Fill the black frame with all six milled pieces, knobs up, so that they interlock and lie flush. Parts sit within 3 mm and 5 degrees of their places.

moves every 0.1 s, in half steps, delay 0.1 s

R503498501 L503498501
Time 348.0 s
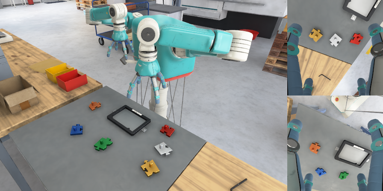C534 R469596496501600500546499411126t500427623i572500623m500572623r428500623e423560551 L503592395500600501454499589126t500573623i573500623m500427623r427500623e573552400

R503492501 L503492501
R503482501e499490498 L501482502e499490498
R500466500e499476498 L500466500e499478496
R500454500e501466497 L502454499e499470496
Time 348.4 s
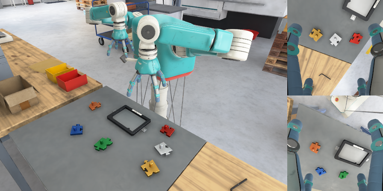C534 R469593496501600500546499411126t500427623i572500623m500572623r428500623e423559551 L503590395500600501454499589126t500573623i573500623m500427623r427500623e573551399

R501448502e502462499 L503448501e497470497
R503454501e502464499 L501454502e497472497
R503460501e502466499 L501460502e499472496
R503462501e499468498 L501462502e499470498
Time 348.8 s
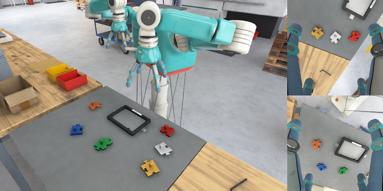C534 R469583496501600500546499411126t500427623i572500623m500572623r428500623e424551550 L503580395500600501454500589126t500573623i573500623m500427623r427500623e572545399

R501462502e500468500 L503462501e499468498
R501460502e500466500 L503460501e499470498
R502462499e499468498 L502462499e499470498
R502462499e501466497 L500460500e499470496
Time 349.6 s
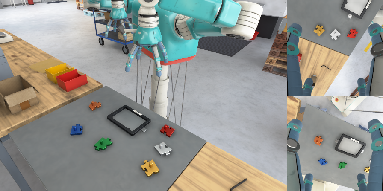C534 R469570496501600500546499411126t500427623i572500623m500572623r428500623e424537550 L503566395501600501454500589126t500573623i573500623m500427623r427500623e572532397

hold
hold
L503496501
B500500502
B500500509
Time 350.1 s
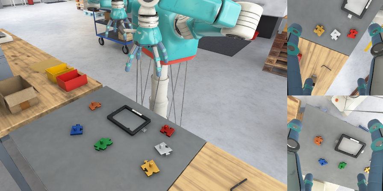C534 R469570496501600500546499411126t500427623i572500623m500572623r428500623e424537550 L503566395501600501454500589126t500573623i573500623m500427623r427500623e572532397

B499500522
B498500536
R507496502 L509496501 B498501547
B498503556
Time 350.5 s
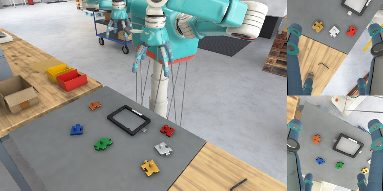C534 R471570494501600500550499414126t500427623i572500623m500572623r428500623e423537545 L510566394501600501449500586126t500573623i573500623m500427623r427500623e580532401

R499498498 B498504564
B498505573
L502496502 B498507577
B497510576
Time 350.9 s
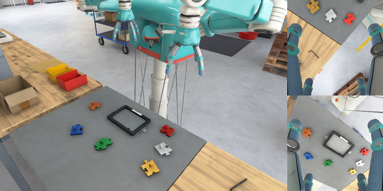C534 R479570486501600500565499424126t500427623i572500623m500572623r428500623e423537528 L537566395501600501435500576126t500573623i573500623m500427623r427500623e603532415

R500498500 L500498500 B496512576
L500498500500498500500 B496514575
B497517571
L500498500 B497519563
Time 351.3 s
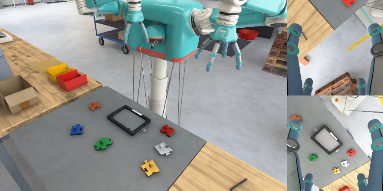C534 R491570479501600500580499440126t500427623i572500623m500572623r428500623e427537507 L567566403500600501419500559126t500573623i573500623m500427623r427500623e628532436

R500498498 B497521552
B498523544
B499524536
B501525522
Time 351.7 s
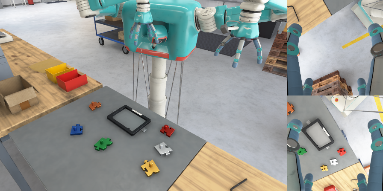C534 R500570475501600500588499453126t500427623i572500623m500572623r428500623e433537493 L587566412500600501411500546126t500573623i573500623m500427623r427500623e641532454

L498498499500502500500 B505526513
B516527505
R500498500 L499498497 B528527491
R495500490 B532526479
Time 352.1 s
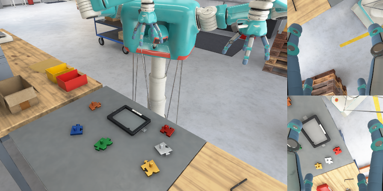C534 R504569473501600500592499460126t500427623i572500623m500572623r428500623e435537485 L595565417500600500408500540126t500573623i573500623m500427623r427500623e646532462

B524526478
B516526478
B521525478
B535524481
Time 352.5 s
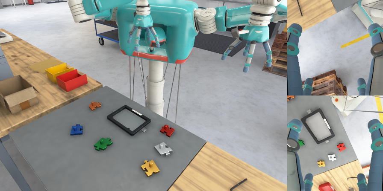C534 R499570462501600501592499460126t500427623i572500623m500572623r428500623e432537477 L590567405500600502408500540126t500573623i573500623m500427623r427500623e643532453

B545524480
R486506472 B546522478
B538522478
B524522477
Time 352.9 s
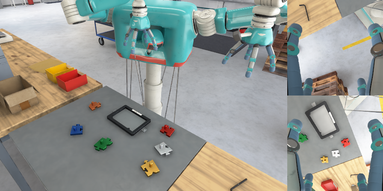C534 R494570447501600501592499461126t500427623i572500623m500572623r428500623e426537462 L585567391500600501408500539126t500573623i573500623m500427623r427500623e637532440

hold
hold
hold
hold
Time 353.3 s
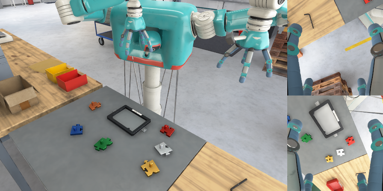C534 R491569448501600500590499457126t500427623i572500623m500572623r428500623e423536462 L580565388500600500410500543126t500573623i573500623m500427623r427500623e633531431

L490508476
hold
hold
hold
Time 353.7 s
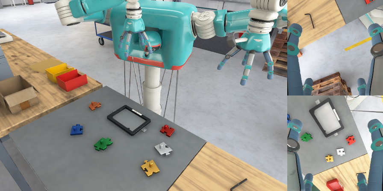C534 R490570444501600501590499457126t500427623i572500623m500572623r428500623e423537461 L579567384500600501410500543126t500573623i573500623m500427623r427500623e633532430

hold
B500500500
E488504
E462513
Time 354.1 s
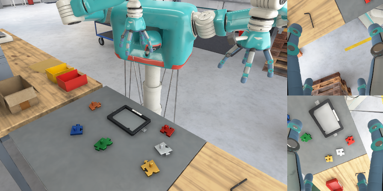C534 R491570445501600501590499457126t500427623i572500623m500572623r428500623e423537461 L580567386500600501409500542126t500573623i573500623m500427623r427500623e634532431

L502494507 E428524
L496498493 E398534
R494500497 L495500493 E382539
E383538
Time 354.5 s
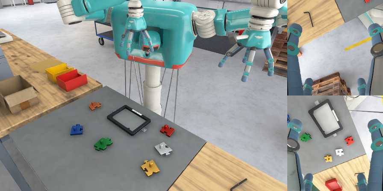C534 R491570446501600500591499458126t500427623i572500623m500572623r428500623e423537461 L580566386500600501409500542126t500573623i573500623m500427623r427500623e633532431

E402532
R505496505 L506496507 E435521
L503498503
R501498497
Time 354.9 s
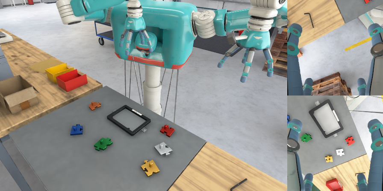C534 R491569446501600500590499457126t500427623i572500623m500572623r428500623e422537461 L580566386500600501410500543126t500573623i573500623m500427623r427500623e633532430

hold
hold
hold
hold
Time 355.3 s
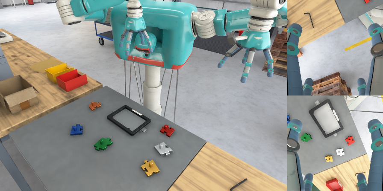C534 R491569446501600500590499457126t500427623i572500623m500572623r428500623e423537461 L580566386500600501409500543126t500573623i573500623m500427623r427500623e633532431

R487510495500496500500t500502500i498500500m500498500r502500500e483498506 Lt500497500i497500500m500503500r503500500
R473522491500494500500t500511500i489500500m500489500r511500500e468490513 Lt500489500i489500500m500511500r511500500
R462532489500492500500t500512500i488500500m500488500r512500500e460484519 Lt500488500i488500500m500512500r512500500
R454538487500490500500t500510499i489500499m500489499r511500499e454500520 Lt500490500i489500500m500511500r511500500
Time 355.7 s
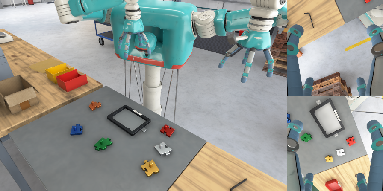C534 R488572445501600500591499459124t500431624i568500624m500568624r432500624e419536462 L580566386500600501410500543123t500568623i568500624m500432624r432500624e633532431

R453542485500488500500t500507499i490500499m500490499r510500499e457520516 Lt500493500i489500500m500511500r511500500
R452542483500488500500t500506500i489500500m500489500r511500500 Lt500495500i489500500m500511500r511500500
R452544483500488500500t500505500i488500500m500488500r512500500 Lt500495500i489500500m500511500r511500500
R453544485500488500500t500506500i488500500m500488500r512500500 Lt500494500i489500500m500511500r511500500
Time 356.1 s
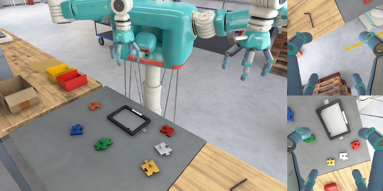C534 R478581441501600500594499467097t500444623i554500623m500554623r446500623e410538466 L580566386500600501410500543097t500556624i554500624m500446624r446500624e633532431

R454542487500488500500t500507500i488500500m500488500r512500500 Lt500493500i489500500m500511500r511500500
R453542485500488500500t500508500i488500500m500488500r512500500 Lt500492500i488500500m500512500r512500500
R453544485500488500500t500509500i488500500m500488500r512500500 Lt500491500i488500500m500512500r512500500
R453544485498490501500t500509500i488500500m500488500r512500500 Lt500491500i488500500m500512500r512500500
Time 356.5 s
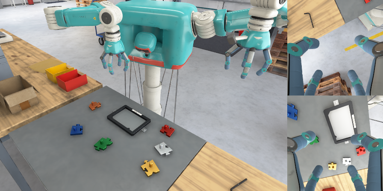C534 R468591437501600501597499476075t500452623i540500623m500540623r460500623e403545470 L580566386500600501410500543076t500548624i541500624m500459624r459500624e633532431

R453542485499490503500t500512500i488500500m500488500r512500500 Lt500490500i487500500m500513500r513500500
R453542485501488502500t500512500i488500500m500488500r512500500 Lt500488500i494500500m500506500r506500500
R455544484500488500500t500512500i495500500m500495500r505500500 Lt500487499i494500499m500506499r506500499
R453544485500488500500t500512500i494500500m500494500r506500500 Lt500492499i497500499m500503499r503500499
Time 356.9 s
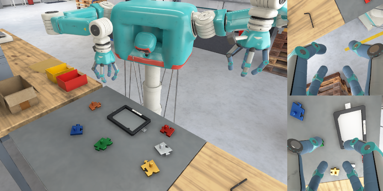C534 R458601434500600501599500484048t500465623i526500623m500526623r474500623e397551474 L580566386500600501410500543050t500536624i528500624m500472624r472500624e633532431

R454544487500488500500t500512500i496500500m500496500r504500500 Lt500493497i486500495m500514495r514500495
R456544486498490501500t500506498i487500496m500487496r513500496 Lt500497500i499500500m500501500r501500500
R456544486498490501500t500502500i498500500m500498500r502500500 Lt500494499i493500498m500507498r507500498
R456544486500488500500t500506497i491500496m500491496r509500496 Lt500486495i483500492m500517492r517500492
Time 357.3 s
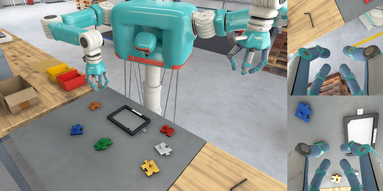C534 R447612430500600500600500493027t500479623i519500623m500519623r481500623e393557478 L580566386500600501410500543032t500526622i519500621m500481621r481500621e633532431

R453546485500488500500t500514494i484500491m500484491r516500491 Lt500501501i501500501m500499501r499500501
R456546486500490500500t500500501i501500500m500501500r499500500 Lt500504502i509500503m500491503r491500503
R456546486500490500500t500496503i509500504m500509504r491500504 Li513500505m500487505r487500505
R457544485498488501500t500493504
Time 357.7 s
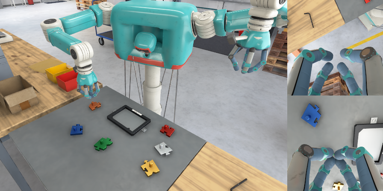C534 R438622426501600501600499501008t500487619i508500618m500508618r492500618e390562481 L580566386500600501410500543026t500522622i517500621m500483621r483500621e633532431

R456546486498488501500
R456546488500490500500
R458548487500490500500
R460548486498490501500
